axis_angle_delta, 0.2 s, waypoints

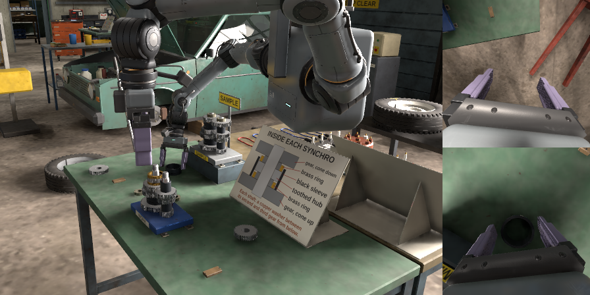R 341 -561 37, 17 30 -94, 87 -49 0, 86. L 500 343 446, 0 0 -100, 0 100 0, 94. Base. Camera 529 1131 732, -22 -92 -34, -97 22 1

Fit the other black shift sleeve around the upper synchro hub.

right position: 0.0 0.0 -0.2; rotation: -0.56 -0.67 -0.48 0.1
left position: 0.0 0.0 0.0
base: 0.0 0.0 0.0
